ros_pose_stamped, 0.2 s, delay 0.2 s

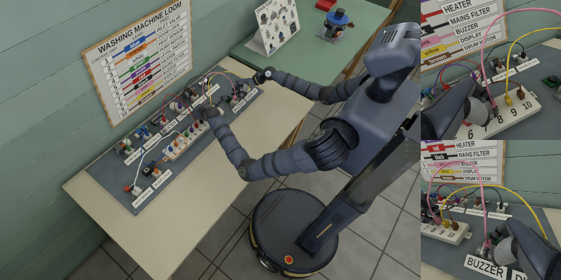R 646 -99 56, -4 62 -78, 100 6 0, 4, tips 17 33 124, 16 60 126, 6 45 63, -10 43 56, -22 42 51. L 666 119 62, 6 -36 -93, -100 -3 -5, 4, tips 17 -34 124, 16 -60 126, 7 -45 63, -10 -43 55, -22 -42 51. Base. Camera 6 826 1194, 39 -44 -81, -73 -69 3
right_pose: {position: {x: 0.6457, y: -0.0988, z: 0.0559}, orientation: {x: -0.648, y: -0.686, z: -0.227, w: 0.241}}
right_gripper: {position: 0.0041}
right_thumb: {thumb_x: 0.0167, thumb_y: 0.0334, thumb_z: 0.1240}
right_index: {index_x: 0.0165, index_y: 0.0598, index_z: 0.1256}
right_middle: {middle_x: 0.0063, middle_y: 0.0451, middle_z: 0.0631}
right_ring: {ring_x: -0.0104, ring_y: 0.0428, ring_z: 0.0560}
right_little: {little_x: -0.0219, little_y: 0.0421, little_z: 0.0511}
left_pose: {position: {x: 0.6659, y: 0.1192, z: 0.0622}, orientation: {x: 0.702, y: -0.688, z: 0.149, w: 0.112}}
left_gripper: {position: 0.0035}
left_thumb: {thumb_x: 0.0173, thumb_y: -0.0342, thumb_z: 0.1237}
left_index: {index_x: 0.0155, index_y: -0.0605, index_z: 0.1259}
left_middle: {middle_x: 0.0067, middle_y: -0.0450, middle_z: 0.0628}
left_ring: {ring_x: -0.0097, ring_y: -0.0432, ring_z: 0.0554}
left_little: {little_x: -0.0220, little_y: -0.0416, little_z: 0.0509}
base: {forward: 0.0000, left: 0.0000, turn_left: 0.000}

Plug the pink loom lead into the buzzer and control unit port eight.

right_pose: {position: {x: 0.6425, y: -0.0983, z: 0.0409}, orientation: {x: -0.650, y: -0.685, z: -0.221, w: 0.243}}
right_gripper: {position: 0.0000}
right_thumb: {thumb_x: 0.0221, thumb_y: 0.0606, thumb_z: 0.1129}
right_index: {index_x: 0.0200, index_y: 0.0336, index_z: 0.1136}
right_middle: {middle_x: 0.0062, middle_y: 0.0451, middle_z: 0.0632}
right_ring: {ring_x: -0.0102, ring_y: 0.0425, ring_z: 0.0561}
right_little: {little_x: -0.0212, little_y: 0.0413, little_z: 0.0518}
left_pose: {position: {x: 0.6628, y: 0.1208, z: 0.0465}, orientation: {x: 0.703, y: -0.688, z: 0.142, w: 0.115}}
left_gripper: {position: 0.0000}
left_thumb: {thumb_x: 0.0186, thumb_y: -0.0608, thumb_z: 0.1121}
left_index: {index_x: 0.0214, index_y: -0.0304, index_z: 0.1119}
left_middle: {middle_x: 0.0067, middle_y: -0.0451, middle_z: 0.0628}
left_ring: {ring_x: -0.0098, ring_y: -0.0428, ring_z: 0.0559}
left_little: {little_x: -0.0214, little_y: -0.0408, little_z: 0.0517}
